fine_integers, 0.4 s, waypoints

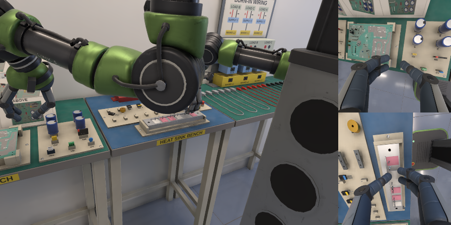R 374 -51 61, 0 0 -100, -100 0 0, 12, tips 0 -15 146, 12 15 147, -12 15 147. L 376 441 120, 31 23 -92, 4 -97 -23, 22, tips 0 20 146, 12 -19 147, -12 -19 147. Base. Camera -227 386 392, 77 -46 -43, -48 -87 7
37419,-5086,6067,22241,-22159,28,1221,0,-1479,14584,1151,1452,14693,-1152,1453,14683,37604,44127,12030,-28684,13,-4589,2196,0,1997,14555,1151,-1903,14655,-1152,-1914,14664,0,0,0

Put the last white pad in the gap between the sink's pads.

37515,-4911,5667,22270,-22192,48,0,0,-982,14418,1152,1035,14538,-1151,1034,14531,37515,44120,11997,-28605,44,-4774,2226,0,2023,14563,1152,-1893,14716,-1152,-1900,14682,-12,12,2
